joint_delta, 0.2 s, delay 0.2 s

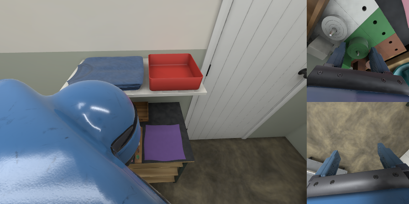R joints 22 19 84 0 -103 -22, 516 -396 -7, 0 0 -100, 0 100 0, 94. L joints 75 27 82 -2 -98 13, 214 748 52, 1 18 -98, -100 3 0, 60. Torso joints 589. Head 52 46. Camera 80 63 776, 43 55 -72, 78 -62 0

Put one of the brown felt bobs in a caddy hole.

L500502507500490500496 E499500
